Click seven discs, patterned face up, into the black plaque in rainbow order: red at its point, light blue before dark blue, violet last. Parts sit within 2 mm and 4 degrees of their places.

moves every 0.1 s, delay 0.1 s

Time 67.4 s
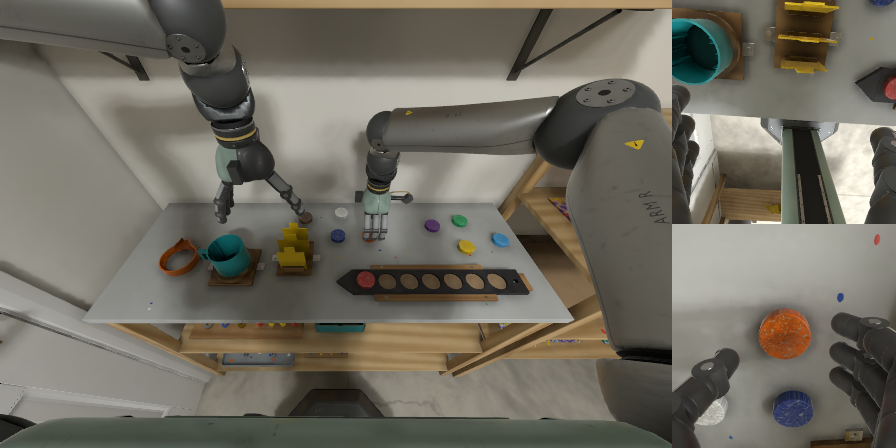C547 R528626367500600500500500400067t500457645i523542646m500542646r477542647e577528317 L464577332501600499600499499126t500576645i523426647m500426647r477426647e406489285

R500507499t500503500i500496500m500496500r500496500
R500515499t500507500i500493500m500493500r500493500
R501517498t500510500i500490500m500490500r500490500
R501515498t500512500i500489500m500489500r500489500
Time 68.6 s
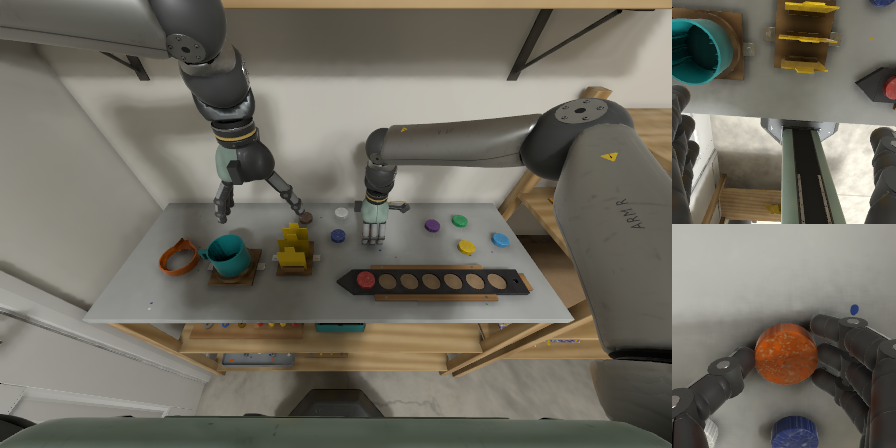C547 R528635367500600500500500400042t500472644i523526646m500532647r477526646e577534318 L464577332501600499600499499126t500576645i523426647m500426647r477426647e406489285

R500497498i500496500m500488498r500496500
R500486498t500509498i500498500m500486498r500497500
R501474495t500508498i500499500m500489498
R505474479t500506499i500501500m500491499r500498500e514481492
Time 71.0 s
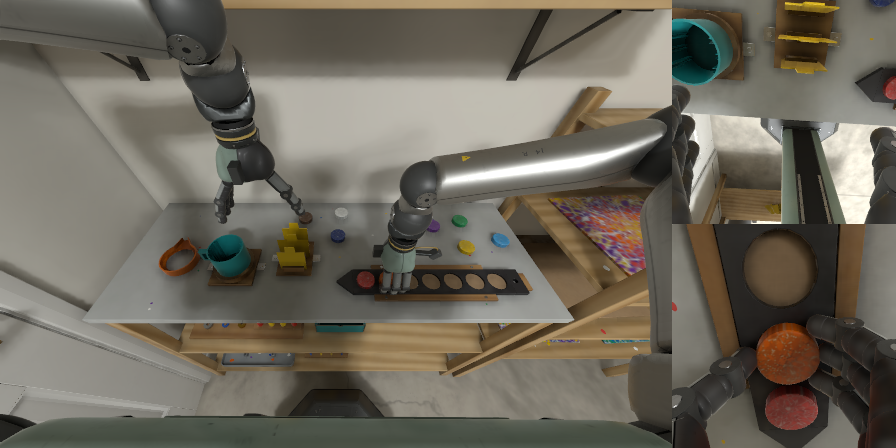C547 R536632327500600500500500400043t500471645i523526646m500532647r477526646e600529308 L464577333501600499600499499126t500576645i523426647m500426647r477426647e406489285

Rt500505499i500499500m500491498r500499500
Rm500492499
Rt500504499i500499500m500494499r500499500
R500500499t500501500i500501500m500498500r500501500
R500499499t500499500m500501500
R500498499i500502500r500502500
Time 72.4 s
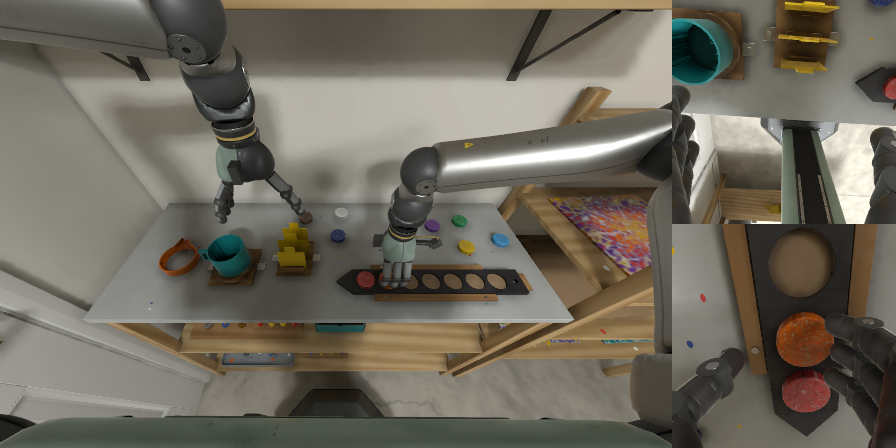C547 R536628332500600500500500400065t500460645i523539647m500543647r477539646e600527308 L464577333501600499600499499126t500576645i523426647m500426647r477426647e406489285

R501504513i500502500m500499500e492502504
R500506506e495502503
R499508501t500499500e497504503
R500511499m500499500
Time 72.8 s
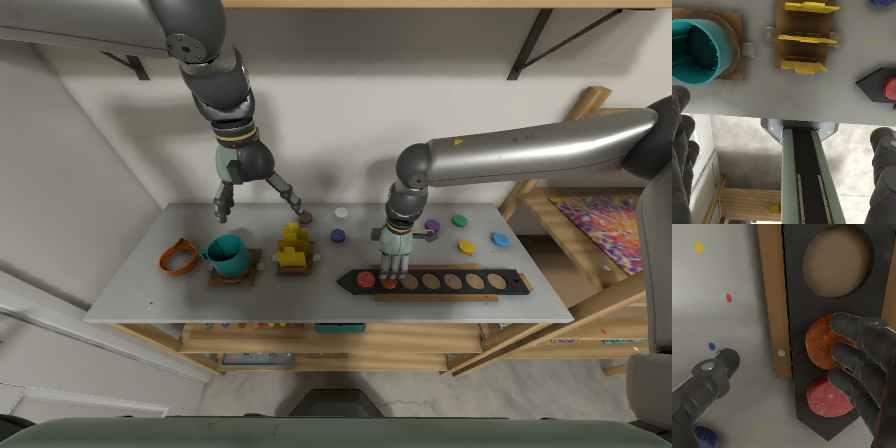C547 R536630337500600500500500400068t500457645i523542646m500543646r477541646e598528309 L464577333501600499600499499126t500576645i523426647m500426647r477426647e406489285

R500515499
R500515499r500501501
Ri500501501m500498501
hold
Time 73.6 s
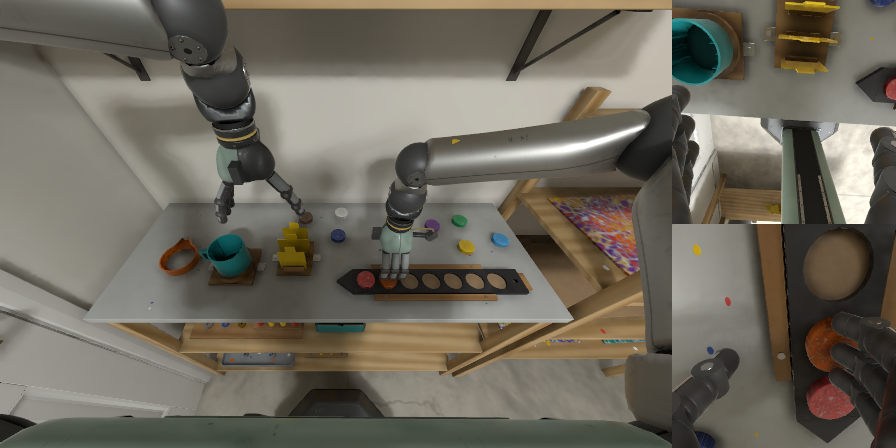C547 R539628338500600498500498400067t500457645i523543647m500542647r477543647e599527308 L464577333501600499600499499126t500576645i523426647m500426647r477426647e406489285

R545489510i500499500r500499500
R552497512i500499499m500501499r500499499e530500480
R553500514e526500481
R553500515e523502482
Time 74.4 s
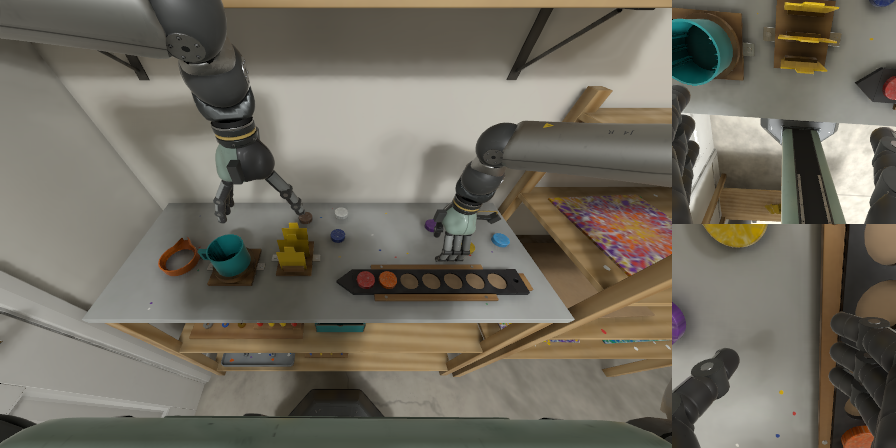C547 R582625350499600500500500400067t500457645i523542647m500542646r477542647e621528292 L464576333501600499600499499126t500576645i523426647m500426647r477426647e406489285

R549500513e507502493
R540500511
R529499508
R516499504
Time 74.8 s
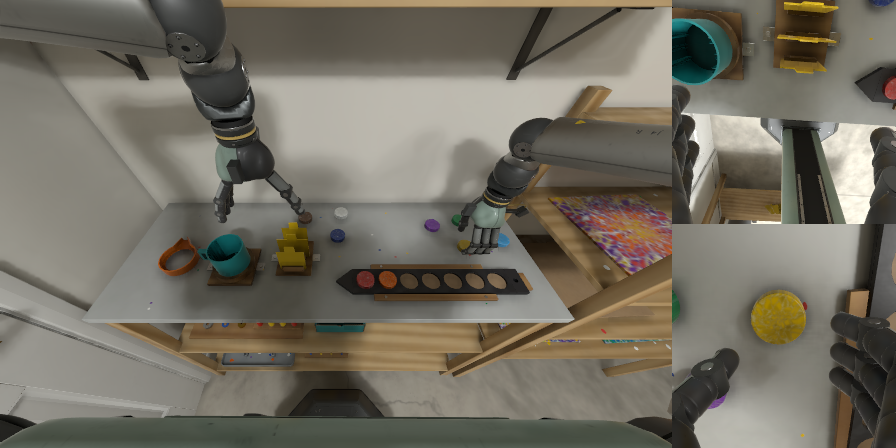C547 R600626355499600500500500400067t500457645i523542647m500542646r477542647e623529289 L464576333501600499600499499126t500576645i523426647m500426647r477426647e405489285

hold
hold
hold
R499499499
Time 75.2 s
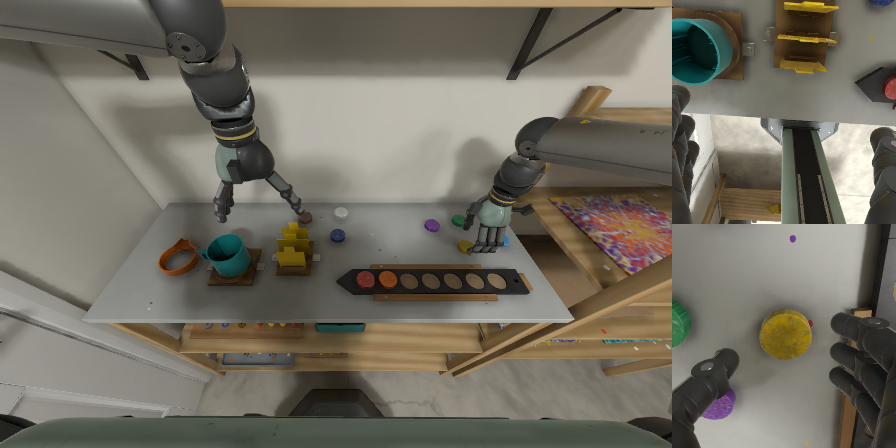C547 R602626355500600500500500400067t500457645i523542647m500542646r477542647e624529289 L464576333501600499600499499126t500576645i523426647m500426647r477426647e406489285

hold
R499499499
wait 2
R499507498t500503500i500496500m500496500r500497500
R499515498t500507500i500493500m500493500r500493500
R499517498t500510500i500490500m500490500r500490500
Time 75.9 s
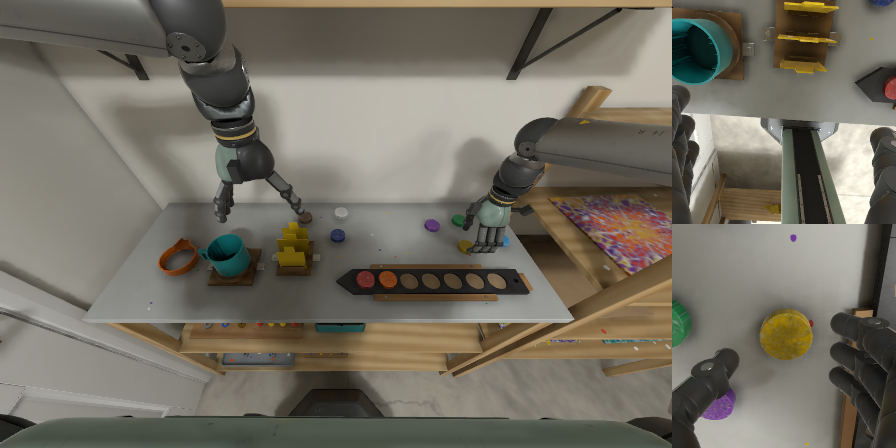C547 R601627355500600500500500400067t500457645i523541646m500542646r477542647e624529289 L464576333501600499600499499126t500576645i523426647m500426647r477426647e406489285

R499514499t500512500i500489500m500489500r500489500e501514504
R499509499t500502500i500499500m500499500r500499500
R500506498t500507499i500496500m500496500r500496500
R499502499t500502500
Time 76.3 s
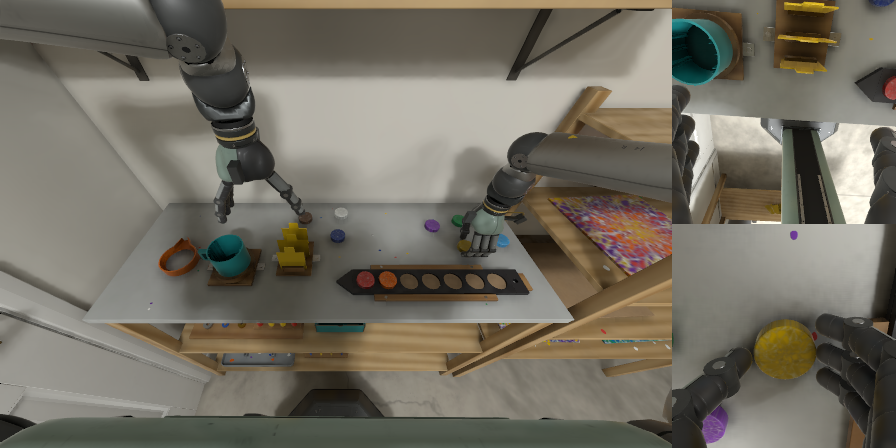C547 R601634355500600500500500400048t500467645i523532647m500532646r477533647e624535290 L464577333501600499600499499126t500576645i523426647m500426647r477426647e405489285

R499500499t500504500i500495500m500495500r500495500
R499500499t500504499i500499499m500498499r500498499
Rt500510497i500497499m500495499r500496499
Rt500516495i500494498m500492498r500494498
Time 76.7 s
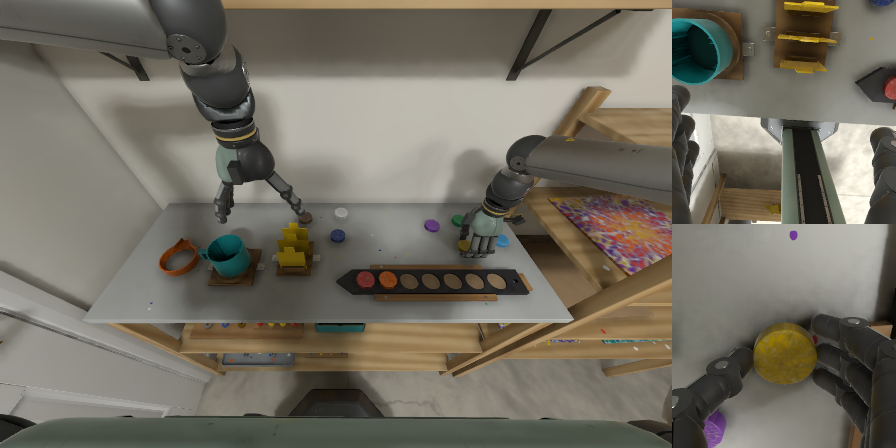C547 R601635355500600500500500400044t500469645i523528646m500531646r477528646e624535290 L464577333501600499600499499126t500576645i523426647m500426647r477426647e406489285

Rt500514496i500495499r500495499
Rt500513497i500495499m500488498r500495499
R499498499t500511498i500497500m500486498
R499496499t500509498i500498500
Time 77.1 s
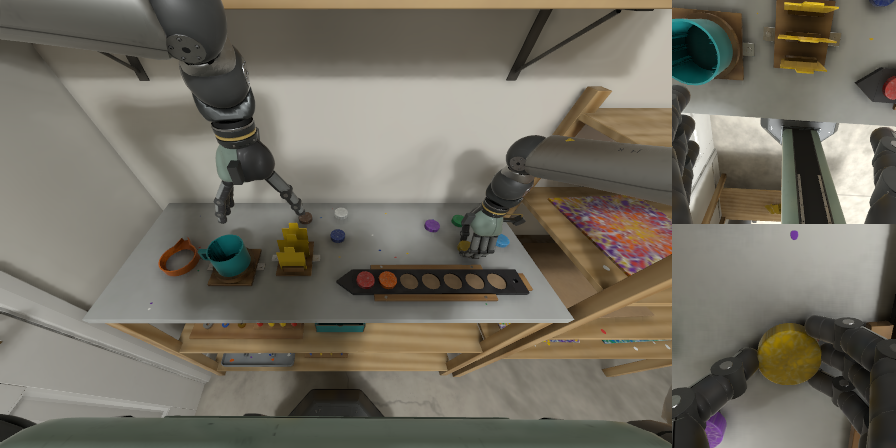C547 R601635355500600500500500400042t500473644i523523645m500533646r477525645e624535290 L464577333501600499600499499126t500576645i523426647m500426647r477426647e406489285

R499487499t500508498i500499500m500490499r500498500
R497477498t500507499i500501500m500491499r500499500
R485475491t500505499m500492499
R472479483t500504499i500501500r500500501
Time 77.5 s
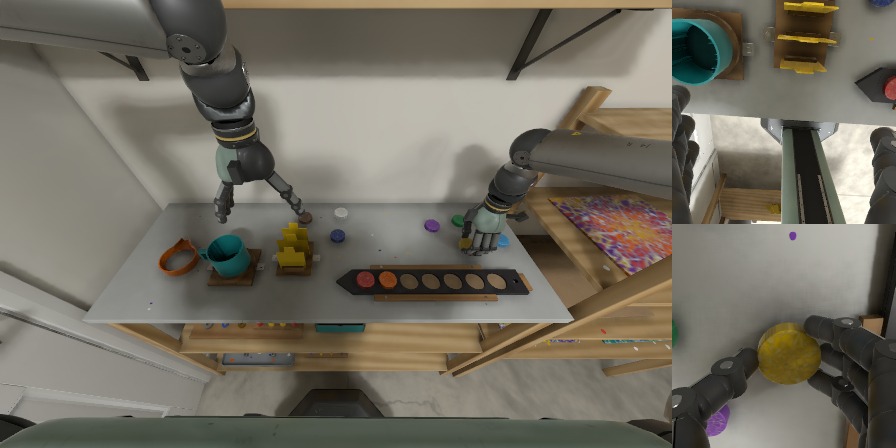C547 R600629354500600500500500400042t500473644i523523645m500533647r477525646e625532288 L464577333501600499600499499126t500576645i523426647m500426647r477426647e405489285

R462488477t500503500i500501501m500492499
R456495475i500502501m500493499r500501500
R455500474t500503500
R455500474t500502499m500494499r500501500e491496509
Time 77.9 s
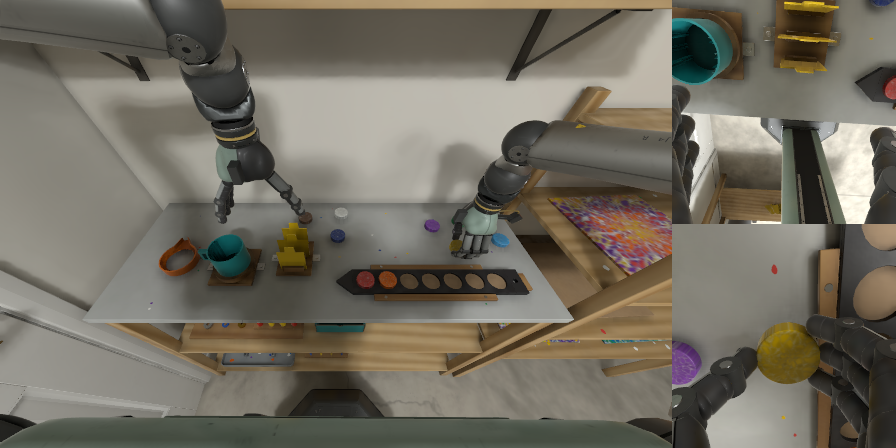C547 R586625347500600501500501400043t500472645i523525646m500533647r477525646e625531288 L464577333501600499600499499126t500576645i523426647m500426647r477426647e406489285

R456499474i500501500r500502500e488494511
R456498474
R456499475m500493499r500501500
R458499476t500505499i500499500m500492499r500499500
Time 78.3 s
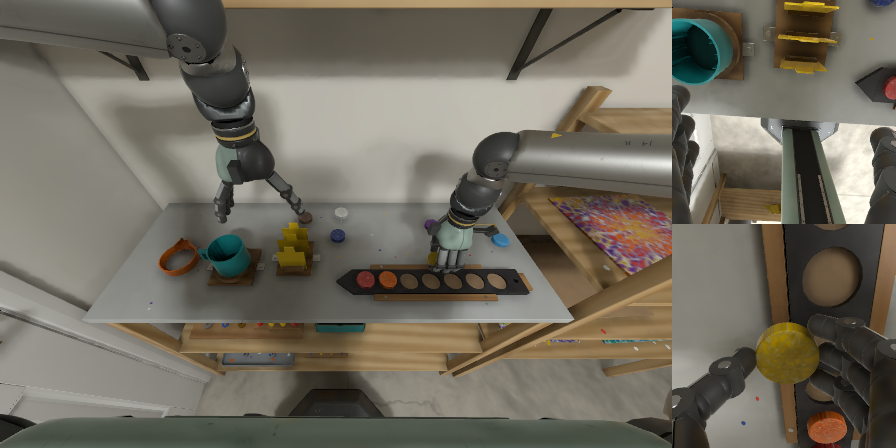C547 R565624334500600501500501400043t500471645i523526646m500532647r477527646e619529294 L464576333501600499600499499126t500576645i523426647m500426647r477426647e406489285

R465500479t500507499i500498500m500491499r500498500
R474500484t500508498
R486499492i500498499m500491498r500498499
R496499497t500506499m500492499r500499500
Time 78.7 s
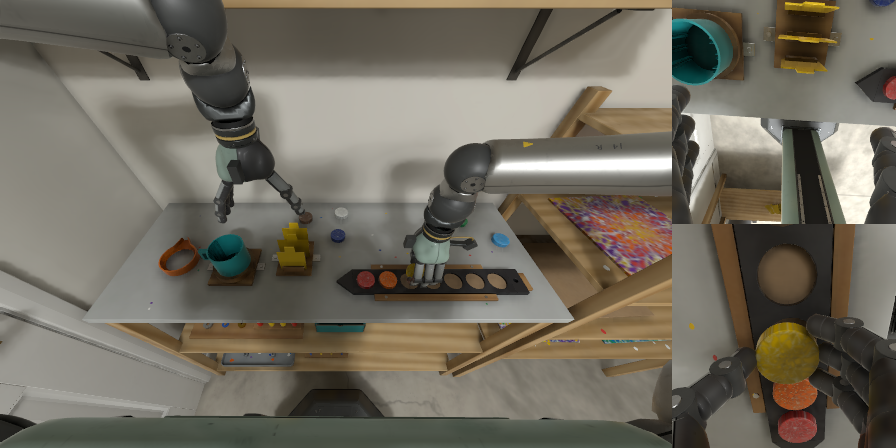C547 R552625327500600500500500400042t500472645i523525646m500532647r477526646e615528298 L464576333501600499600499499126t500576645i523426647m500426647r477426647e406489285

Rt500504500
Ri500501501m500493499
Rt500503500
Ri500502500r500501500
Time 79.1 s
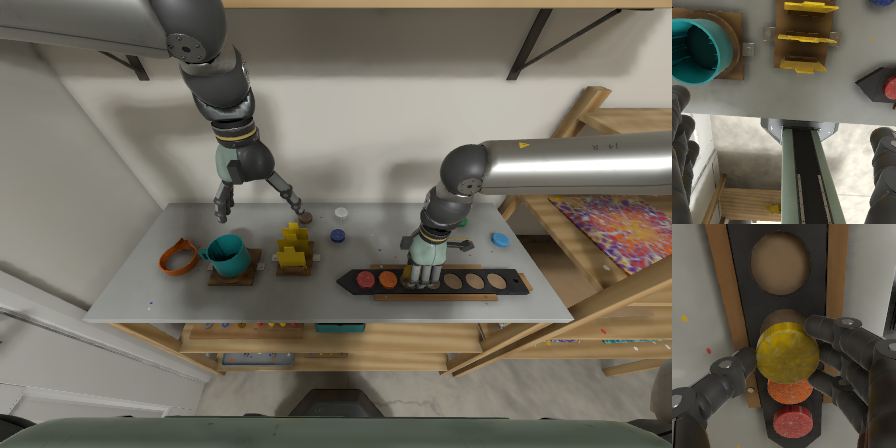C547 R551625327500600500500500400043t500471645i523524646m500532647r477525646e614528298 L464576333501600499600499499126t500576645i523426647m500426647r477426647e406489285

R500502499t500502499i500502500m500494499r500502500
R500509499m500495499
R500513500e498505504
R500513500t500503499m500493498e495505505
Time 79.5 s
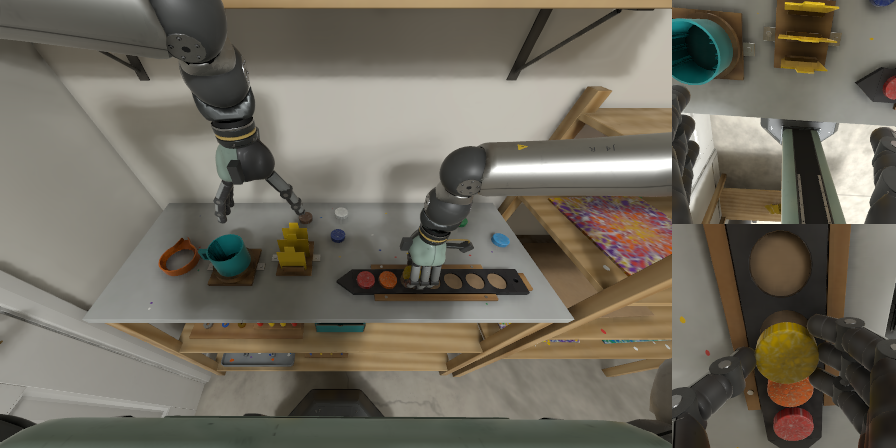C547 R551627327500600500500500400043t500470645i523526646m500532647r477526646e614530299 L464576333501600499600499499126t500576645i523426647m500426647r477426647e406489285

R499511499t500506499i500499500m500492498r500499500
R499509498t500508499i500498500r500498500
R500505498m500492499r500497500
R500501499r500498500
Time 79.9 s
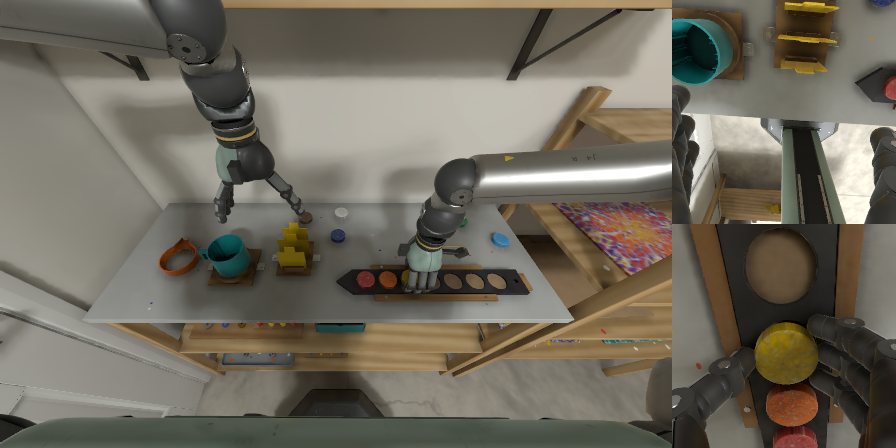C547 R551632327500600500500500400042t500471645i523525646m500532647r477525646e613532300 L464577333501600499600499499126t500576645i523426647m500426647r477426647e406489285

Rt500503499i500501500m500494499r500501500
Rt500501499i500503500m500495499r500503500
hold
Rt500501500i500501500m500498500r500501500
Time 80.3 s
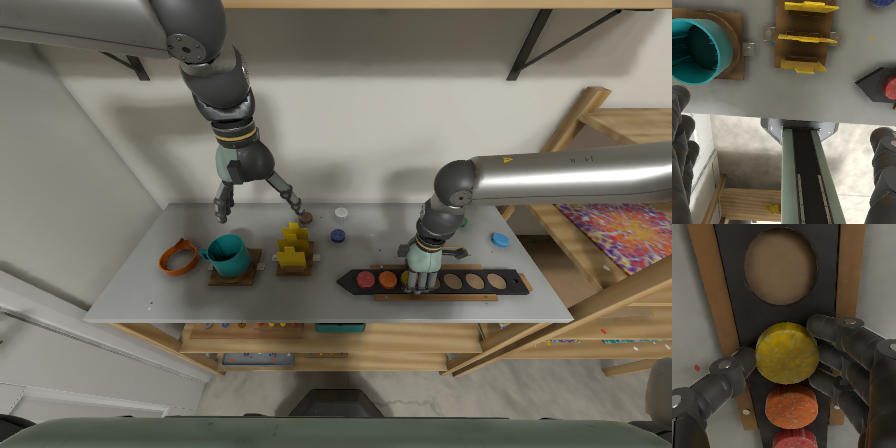C547 R551632327500600500500500400043t500470645i523526646m500532647r477526646e613532300 L464577333501600499600499499126t500576645i523426647m500426647r477426647e406489285

R500499499i500498500m500500501r500498500
R500498499t500501500i500498500m500501500r500498500
R500497499t500501500i500499500m500501500r500499500
R500495499t500499500i500501500m500501500r500501500
R499492499i500502500m500501500r500502500
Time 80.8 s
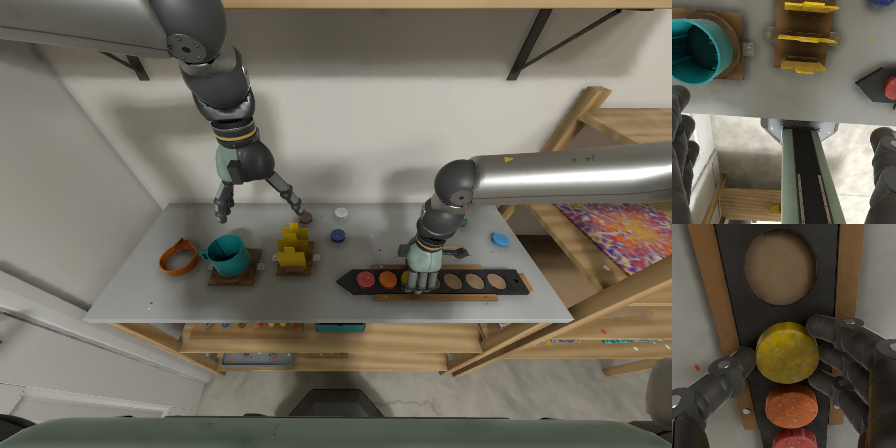C547 R551632327500600500500500400045t500470645i523525646m500533647r477525646e613531300 L464577333501600499600499499126t500576645i523426647m500426647r477426647e406489285

R499490501t500494500i500506500m500505500r500506500
R500490505t500491500i500510500m500508499r500510500
R500493512t500489500i500513500m500510499r500512500
R499496519t500490500i500511501m500508500r500511501
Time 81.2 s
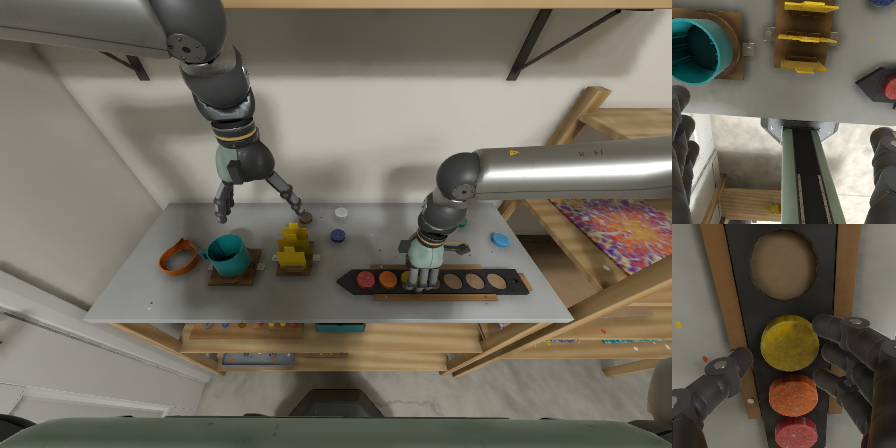C547 R551628328500600500500500400054t500466645i523530646m500538647r477531646e613530300 L464577333501600499600499499126t500576645i523426647m500426647r477426647e406489285

R499499520i500507500m500504500r500507500
R499502515m500501500
R500506509i500502500m500499500
R500508503m500498500r500501500
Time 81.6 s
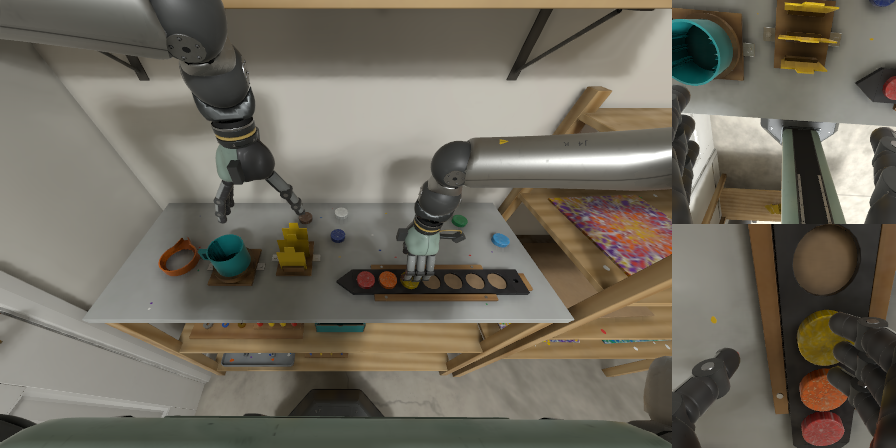C547 R551628336500600500500500400070t500457645i523541646m500544647r477541646e610530302 L464577333501600499600499499126t500576645i523426647m500426647r477426647e406489285

R500510499m500498500
R500512499
R500514499m500497501
Rm500497501e498504502
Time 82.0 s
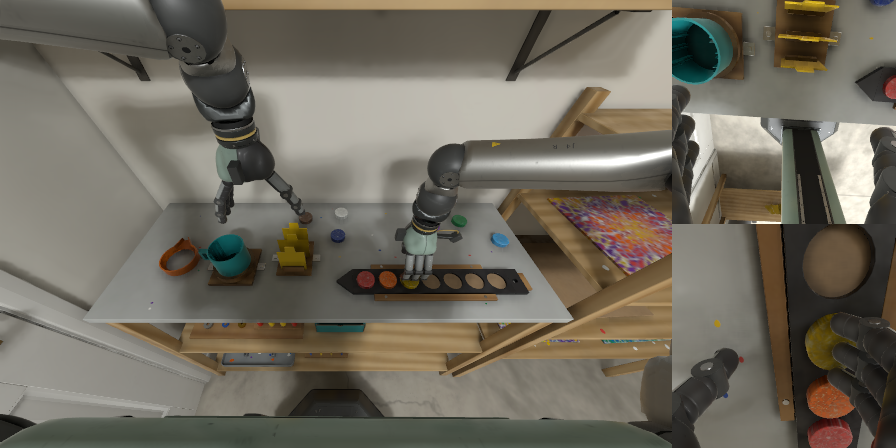C547 R551630338500600499500499400070t500456645i523541646m500544646r477541646e609532304 L464577333501600500600499499126t500576645i523426647m500426647r477426647e406489286

R500513498
Rm500496501r500502501
hold
R501504499i500502502r500502502
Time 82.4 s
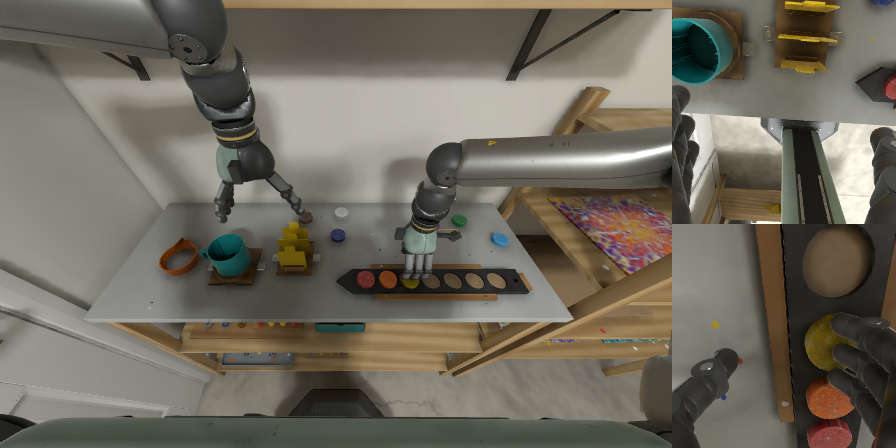C547 R551630338500600497501497400069t500456645i523541646m500544646r477541646e609530304 L464576333501600499600499499126t500576645i523426647m500426647r477426647e406489286

R503488501
R513481509m500495501r500503501
R527484520m500499500r500500499
R536493528i500499499m500501500r500499499
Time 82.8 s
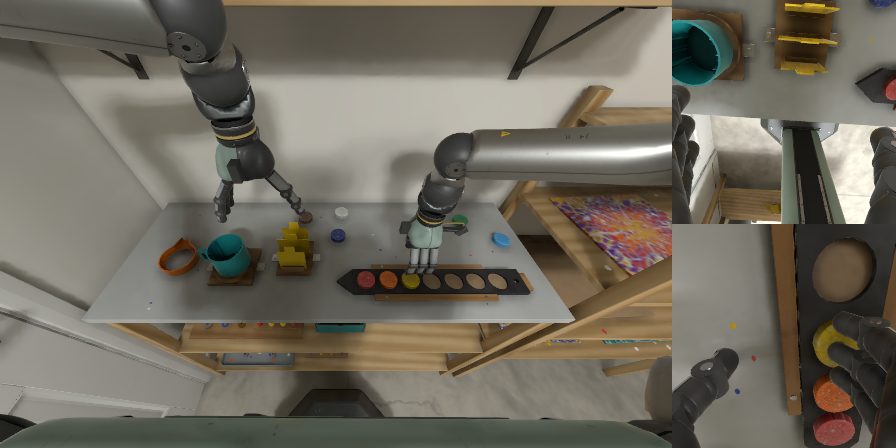C547 R557625342500600500500500400065t500456645i523543648m500540647r477543647e612528300 L464576333501600499600499499126t500576645i523426647m500426647r477426647e406489284

R539499531m500502500
R539500532e502500499
R538500531e499499501
R538499531e497501503
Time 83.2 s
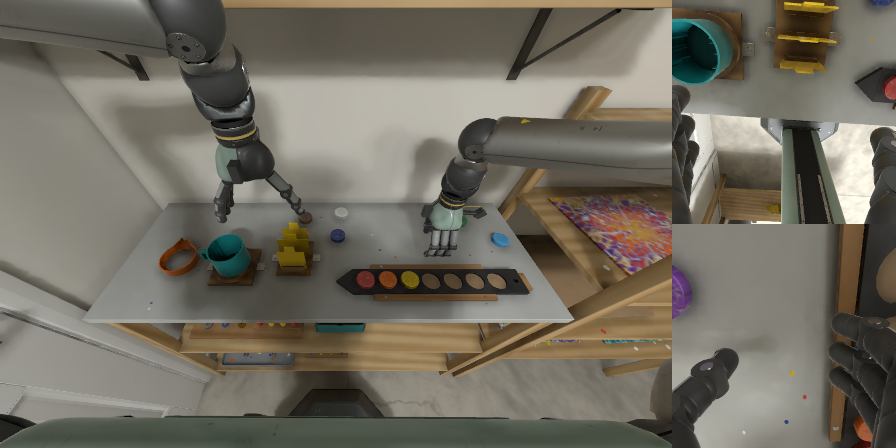C547 R574625356500600500500500400067t500456645i523542647m500541647r477542647e614529298 L464577333501600499600499499126t500576645i523426647m500426647r477426647e406489285

R537500530e494503506
R538500531
R538500531
R538501531
